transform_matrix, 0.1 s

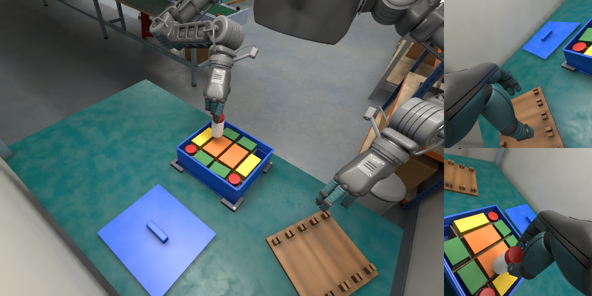R 445 -68 184, 0 0 -100, 96 29 0, 18, tips 15 23 124, 15 68 125, 6 45 62, -10 43 56. L 535 296 178, 0 1 -100, -90 44 0, 70, tips 15 -4 124, 24 -89 126, 7 -89 126, -10 -40 66. Base. Camera 922 167 630, -61 -27 -74, -48 87 8
right matrix: -0.293 0.956 -0.001 0.445 0.956 0.293 0.000 -0.068 0.001 -0.001 -1.000 0.184; gripper: 0.018; thumb: 0.015 0.023 0.124; index: 0.015 0.068 0.125; middle: 0.006 0.045 0.062; ring: -0.010 0.043 0.056
left matrix: -0.441 -0.898 0.004 0.535 -0.898 0.441 0.006 0.296 -0.007 -0.001 -1.000 0.178; gripper: 0.070; thumb: 0.015 -0.004 0.124; index: 0.024 -0.089 0.126; middle: 0.007 -0.089 0.126; ring: -0.010 -0.040 0.066
base: 0.000 0.000 0.000

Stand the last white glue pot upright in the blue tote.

right matrix: -0.408 0.913 -0.001 0.435 0.913 0.408 0.000 -0.015 0.001 -0.001 -1.000 0.182; gripper: 0.003; thumb: 0.015 0.035 0.121; index: 0.017 0.058 0.123
left matrix: -0.441 -0.898 0.004 0.535 -0.898 0.441 0.005 0.296 -0.006 -0.001 -1.000 0.178
